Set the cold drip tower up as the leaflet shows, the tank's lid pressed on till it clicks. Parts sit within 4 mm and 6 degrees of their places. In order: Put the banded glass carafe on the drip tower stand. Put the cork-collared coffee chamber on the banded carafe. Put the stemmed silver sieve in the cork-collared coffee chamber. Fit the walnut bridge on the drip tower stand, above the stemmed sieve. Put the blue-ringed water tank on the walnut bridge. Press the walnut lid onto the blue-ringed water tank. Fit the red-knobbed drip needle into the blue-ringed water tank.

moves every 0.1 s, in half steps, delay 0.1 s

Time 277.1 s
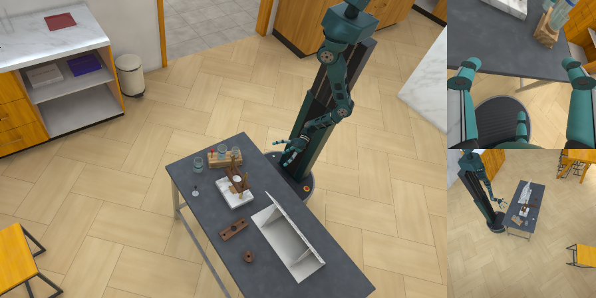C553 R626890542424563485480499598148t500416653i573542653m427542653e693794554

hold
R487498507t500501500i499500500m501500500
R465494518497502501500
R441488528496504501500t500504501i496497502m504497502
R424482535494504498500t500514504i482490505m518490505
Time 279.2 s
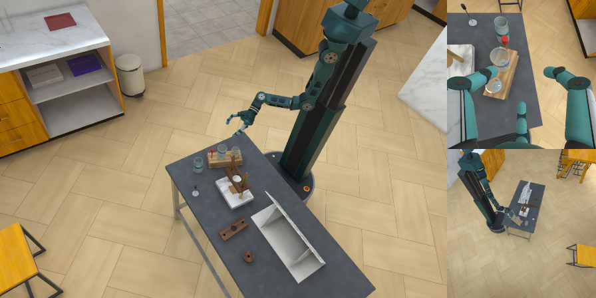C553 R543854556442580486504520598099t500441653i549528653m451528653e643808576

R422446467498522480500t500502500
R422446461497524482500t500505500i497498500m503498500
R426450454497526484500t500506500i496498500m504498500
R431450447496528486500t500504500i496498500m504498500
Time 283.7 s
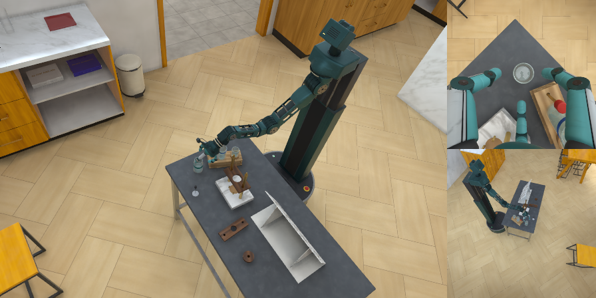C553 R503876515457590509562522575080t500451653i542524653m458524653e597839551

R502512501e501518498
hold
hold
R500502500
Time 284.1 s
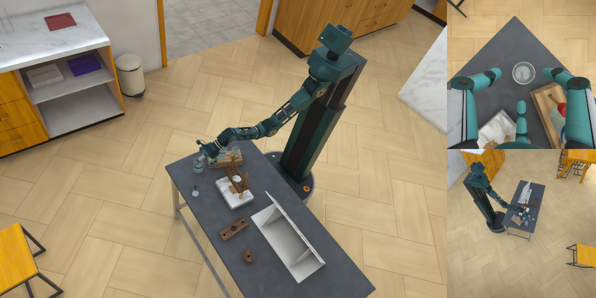C553 R503878515457590509562522575080t500451653i542524653m458524653e597841551

hold
hold
R495522503500502500500
R491544503
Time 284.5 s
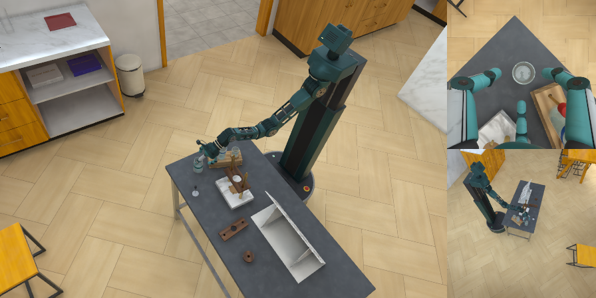C553 R502880515457590509563522575080t500451653i542524653m458524653e597841551

R488556505
R487558507
R487560507
R487556507t500503500i497499500m503499500
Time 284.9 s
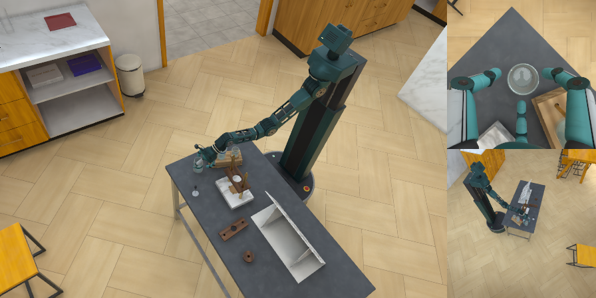C553 R500892517458590510563522575080t500451653i542524653m458524653e595839551

R490544505t500505500i496497500m504497500
R492532504t500505500
R496516501t500505500i495497500m504497500
Rt500503499i497498499m503498499
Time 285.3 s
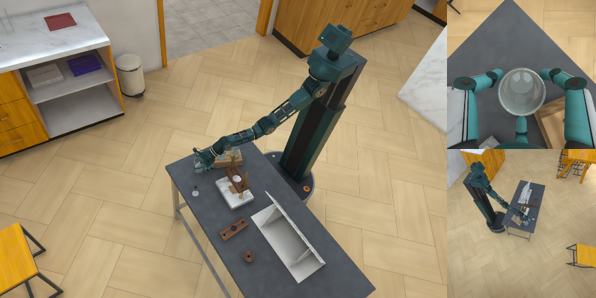C553 R498900517457590509563522575071t500457653i538522653m462522653e593836551

Rt500508498i490494498m510494498
Rt500504500i496498500m504498500
Rt500504501i497498501m503498501
Rt500501500i498499500m502499500
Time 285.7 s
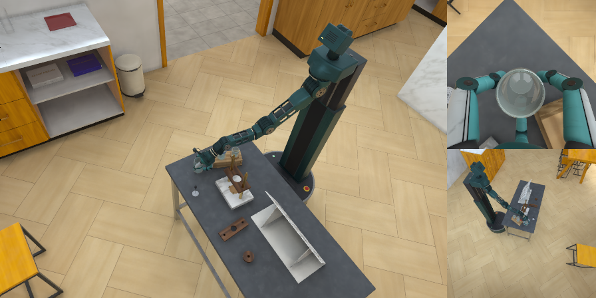C553 R498899517457590509563522575059t500462653i533519653m467519652e593836551

Rt500507498i490494497m510494497
Rt500513495i482490493m518490493
Rt500515495i480488492m520489492
Ri481489493m519489493
hold
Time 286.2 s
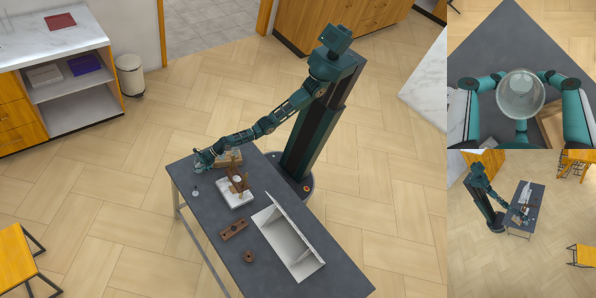C553 R498899517457590509563522575054t500464651i530518651m470518651e593836551

hold
R502484501
R502468501501500503500
R500458500
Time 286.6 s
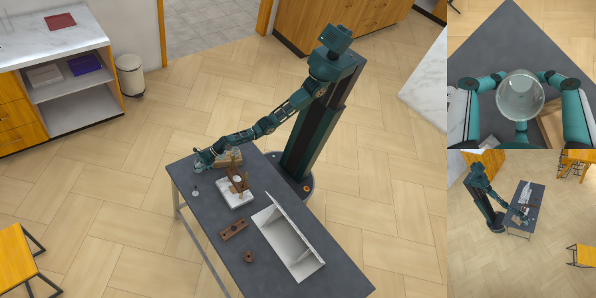C553 R498896517457590510562522575053t500464651i530517651m471517651e594838551

R501458498
R500474500t500514496i483490494m515491495
R500492500
hold
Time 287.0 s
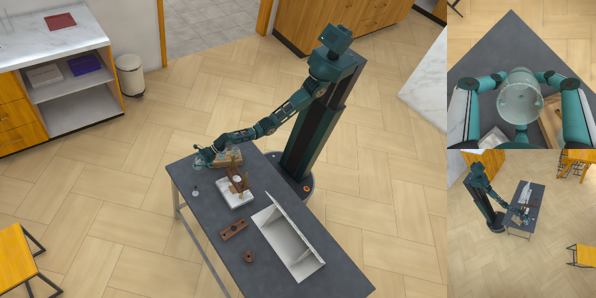C553 R498891517457590510562522575052t500464651i529517651m472516651e595839551

hold
R516482497500496500500
R533462494501492498500i484489494m515491494
R547446491499488497500i484489494m515490494
R553438491499486497500i484489494m515490494
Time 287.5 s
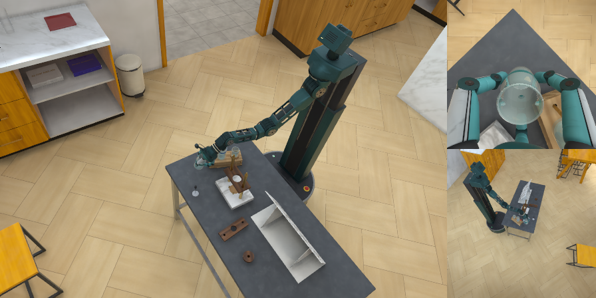C553 R503885516457590508560522577052t500464651i529517651m472516651e599843553

R559438493501486498500i484489493m515490494
R562440496501484498500i484488493m514490494
R564442497499484496500i484488494m514490494
R567444500499484496500i484488494m514490494
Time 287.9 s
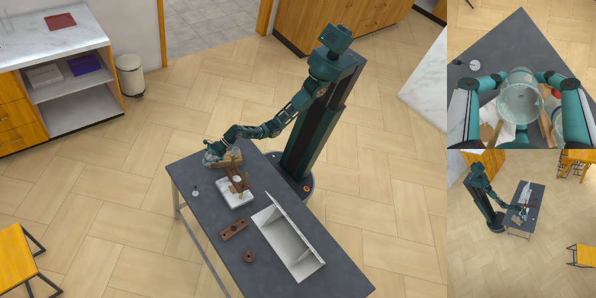C553 R516872515457590502550522584052t500464651i529517651m472516651e606848555

R570450505501482498500i484488494m514490494
R574458512501482498500i484488493m514490494
R578470520499482496500i484488493m514490494
R581482523499480496500i485487493m514490494
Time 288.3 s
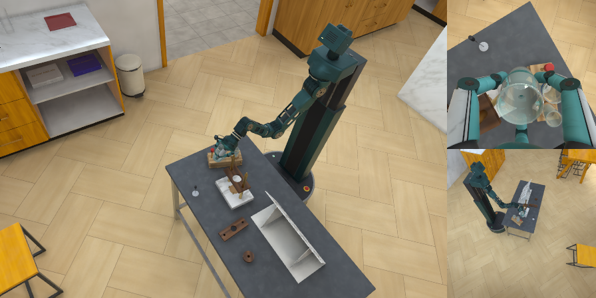C553 R531862517458591497539522589052t500464651i529517651m472516651e612853558

R582496519501480496500i485487493m514490494
R582510513501480496500i485487493m514490494
R580524500502480494500i485487494m514489494
R575536488502480494500i485487494m514489494
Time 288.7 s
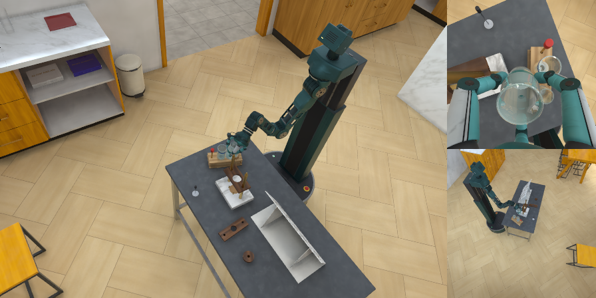C553 R549862520461592491526521594052t500464651i529517651m472516651e622858563

R563548473503480497500i485487493m514489494
R552554462503482497500i485487493m514489494
R541554450501484496500i485486493m514489494
R533552441501484496500i485486493m514489494
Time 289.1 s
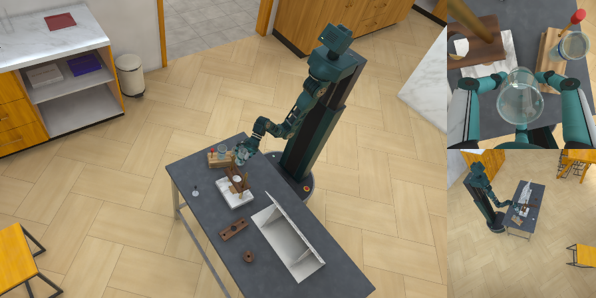C553 R562873513465593487513518597052t500464651i529517651m472516651e632861564

R524552436501484498500i486486493m514489494
R518550436501484498500i486486493m514489494
R513542443501486498500i486486493m514489494
R509532450499490497500i486486494m514489494
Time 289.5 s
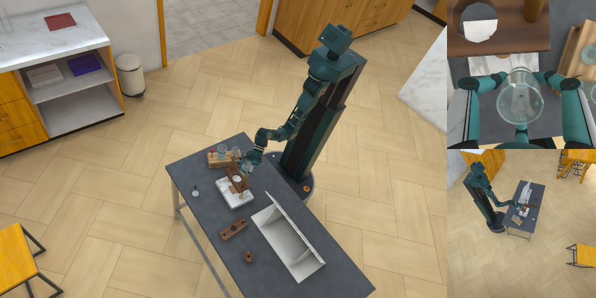C553 R568885498468594485501516599052t500464651i529517651m472516651e633861562

R505522464498494499500i486486494m513489494
R501514477498496499500i486485494m513489494
R500510485500496500500i486485493m513489494
R502508488i486485493m513489494
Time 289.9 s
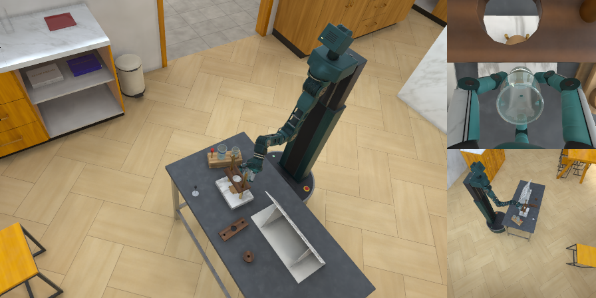C553 R568889492470594483497517599052t500464651i529517651m472516651e632861560

R502504492i486485493m513489494
Rt500515496i486485493m513489494
Ri486485493m513489494
Ri486485493m513489494
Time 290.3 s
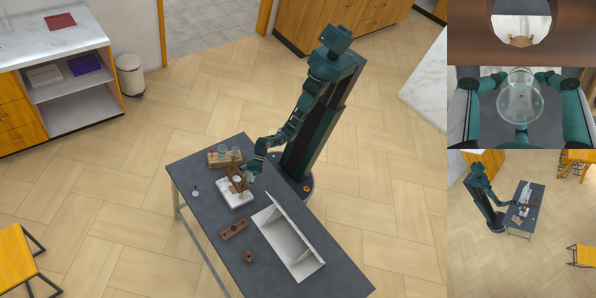C553 R569889491470594483497517599052t500464652i529517651m472516651e632861559

R500500500i486485493m513489494
R496504499498500499500t500515495i486485493m512489494
R492506498i486485493m512489494
R494508498i486485493m512489494
R496508499i487485493m512489494
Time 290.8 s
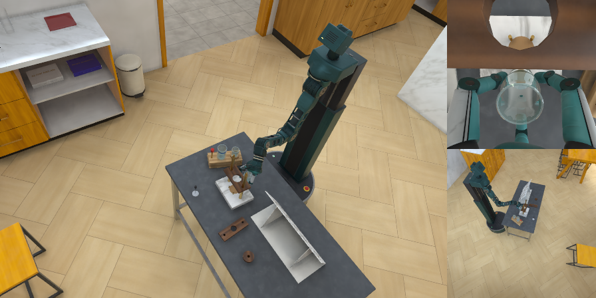C553 R568891491470594482497517598052t500464652i529517651m472516651e632860559

R498508499i487484493m512489494
Ri487484493m512489495
R500500500i487484493m512489495
R500500500i487484493m511489495
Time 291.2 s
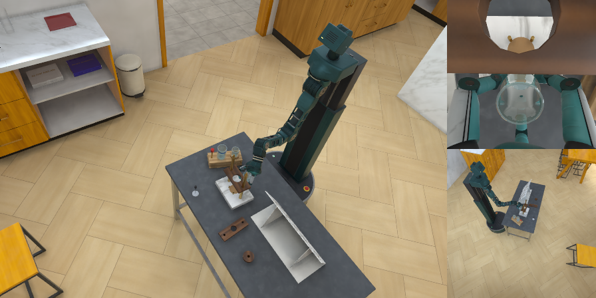C553 R567891491470594482497518598052t500464652i529517651m472516651e632860559

Ri487484493m511489495
Rt500516495i487484493m511489495
Ri487484493m511489495
Ri487484493m511489495
Rt500515495i486486494m511490496
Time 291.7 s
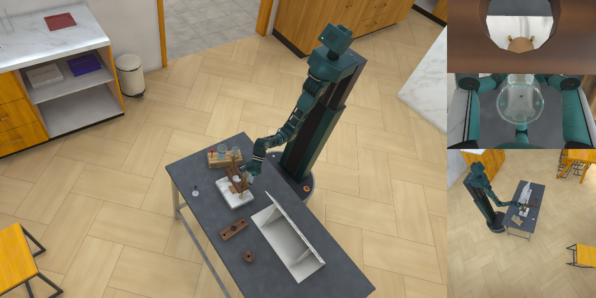C553 R567891491470594482497518598052t500464652i529517651m472516651e632860559

Rt500507498i494493498m505495498
Rt500499500i500500501m500500501
Ri501500500m499500500
Rt500499500i501501500m499501500
R500502500t500499500i501501500m498501500
Rt500497500i502501500m497502500
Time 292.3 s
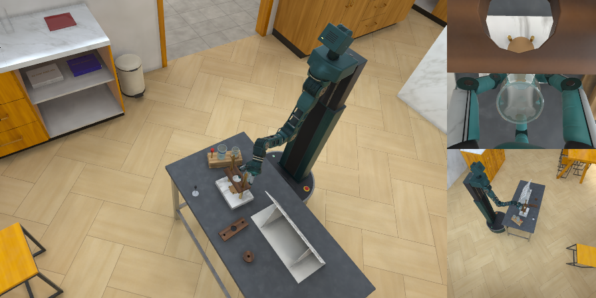C553 R567891491470594482497517598056t500462652i531518652m470517651e632860559

Rt500490500i510506500m490506501
Rt500486500i513507500m487508501
Rt500490500
Rm493504500
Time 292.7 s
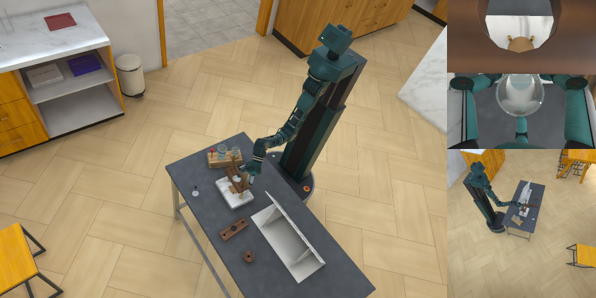C553 R567892491470594482497517598082t500449652i542524652m459524652e632860559

hold
hold
hold
R516498509
R532496518t500500501
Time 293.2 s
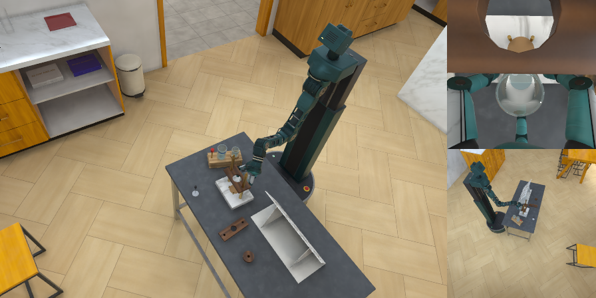C553 R568891491470594482497518598086t500449652i544526652m456526652e633861560

R541494523
R541496523499500502500t500503500i497499500m503499500
R533502516500502506500t500505500i495497501m504497501
R520508508498502512500t500507500i493496501m507496501
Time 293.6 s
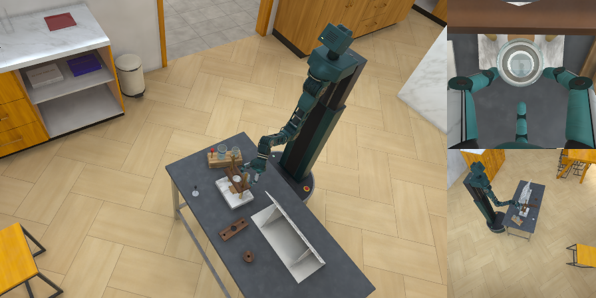C553 R576891496469593482497518598084t500450652i543525652m456525652e640863566

R510512501498504514500t500511500i490494500m510494500
R504512499498504514500t500512500i490494500m511494500
R503510499498502514500t500512500i489494500m511494500
R501510498499502516500t500512500i489494500m511494500
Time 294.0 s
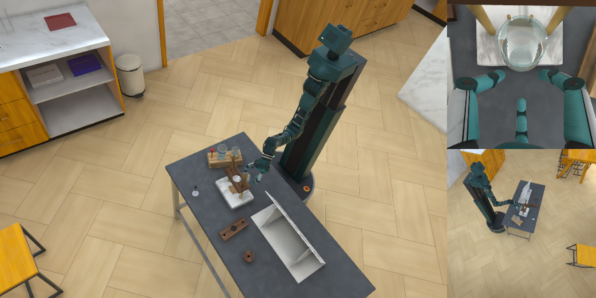C553 R578893496459589482497519598059t500462653i533519653m467519653e645864570

R499512496499504516500t500512500i489494500m511494500
R499512496497504516500t500512500i489494500m511494500
R499510497498504514500t500512500i489494500m511494500
R497508497499504510500t500512500i489494500m511493500
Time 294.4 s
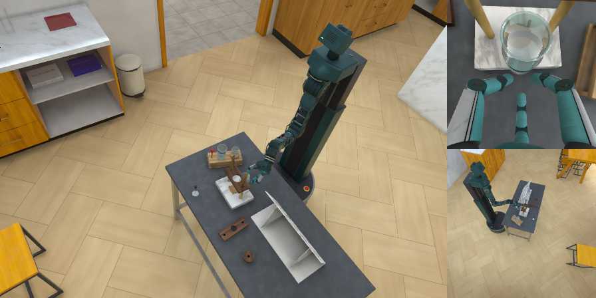C553 R578895495448583482497520598030t500477653i520512653m479512653e649864573

R499506497498502506500t500504498i494497497m506496497
Rt500502499i498499499m502499499
Rt500502499i497499499m503498499
Rt500509497i491495496m509495496
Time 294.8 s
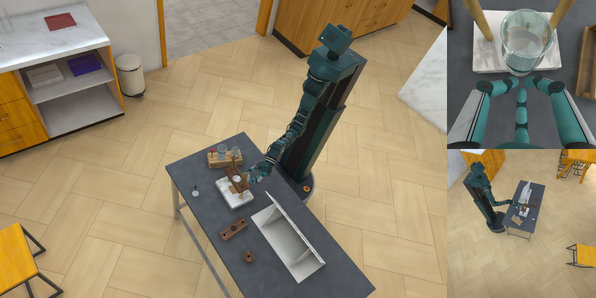C553 R577896495445581482498521598014t500485652i513508652m487507652e649864574

Rt500514494i483490491m517490491
Rt500499501i502501501m498501501
Rt500500501i498499499m503499499
R493500496t500495503i505503503m495503503
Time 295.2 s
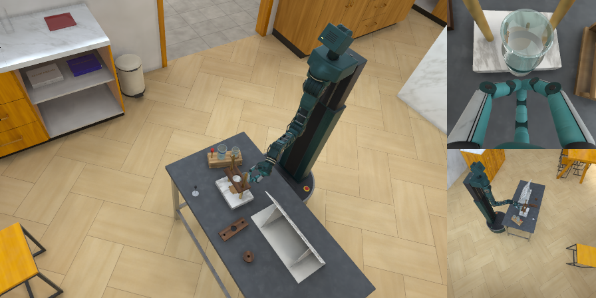C553 R577896495445581482498521598002t500490650i508505650m492504650e649864574

R485500489502500501500t500503499i496497498m504497498
R478500485t500498501i504502502m497502502
R475500486t500505498i495497498m505497498
R477500487t500497502i503502502m497502502
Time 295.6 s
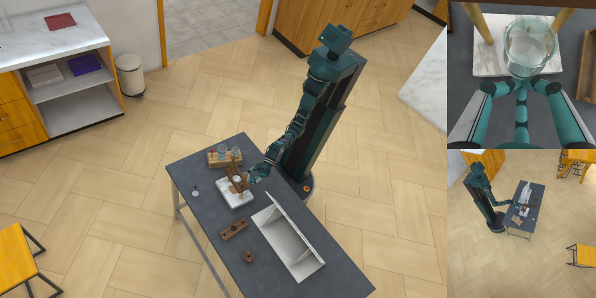C553 R574896492444581482498520598003t500490651i508505650m492505651e646864570

R477498487
R477500487
R475500486t500499500
R475500486
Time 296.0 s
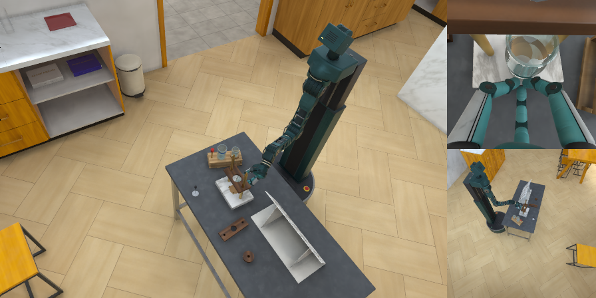C553 R569896490444581482498520598007t500488653i510506652m490506652e642863566

R475498486
R479500487
R481500488
R488500492
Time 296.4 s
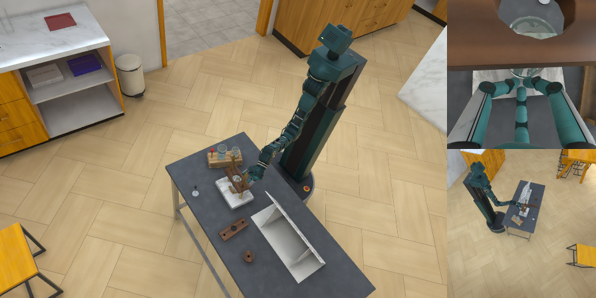C553 R563896487444581483498520598008t500488652i510506652m490506652e638862562

R494500498
hold
R500500500
Rt500499500m499501500
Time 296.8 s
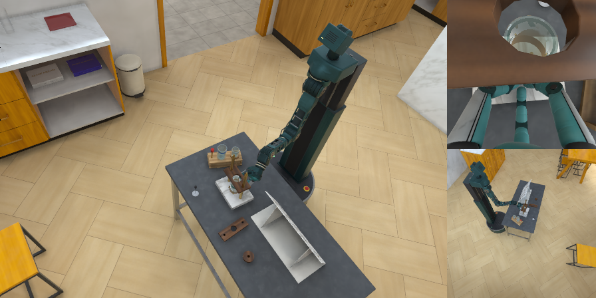C553 R562896486444581482498520598008t500488652i511506652m490506652e638862562

R512494510501500498500
R526484525501502496500t500498500i502501500m498501500
R523474547501504490500t500496500i504503500m496502500
R513464567502508482500t500498500i502501500m498501500
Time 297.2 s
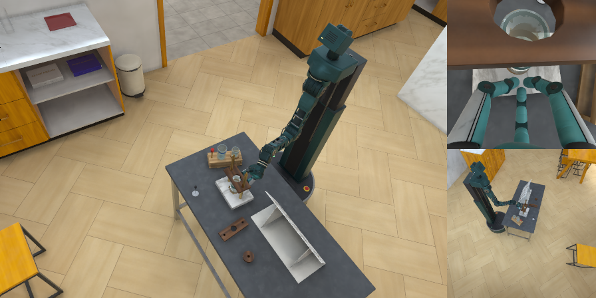C553 R566892493449584484501519598014t500485652i513507652m487507652e641863565

R496456580503514476500t500494500i506503500m494503500
R487454584504516472500t500498500i502501500m498501500
R476450583505518470500t500493500i506504500m494503500
R471450581506518468500t500496500i503502500m497502500
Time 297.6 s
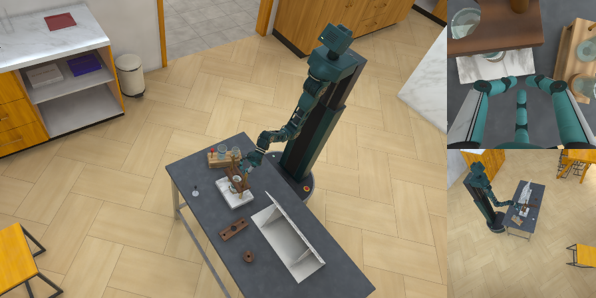C553 R564883509463592490514516598021t500481652i516509652m484509652e637862566

R466452584506520466500t500493500i506504500m494504500
R463456585506520466500t500497500i502501500m498501500
R464466583506518468500t500494500i506503500m494503500
R464478583506516468500t500497500i502501500m498501500
